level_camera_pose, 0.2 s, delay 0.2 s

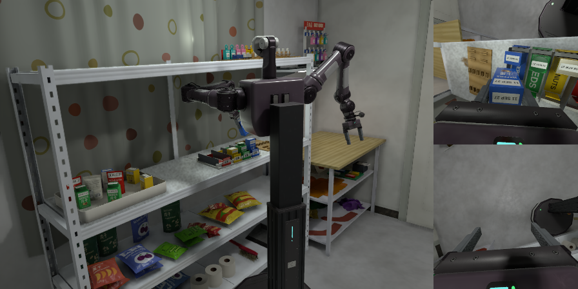R 803 507 1864, 19 95 -23, -85 4 -53, 110. L 146 417 2069, 32 91 26, -68 41 -60, 54. Base. Camera 633, -1 26 97, 100 5 0
R701627716519595477415504447110 L536604767532591526432541440054 B500500500

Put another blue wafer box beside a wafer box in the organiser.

R700627716 L538604768532591526430542442053
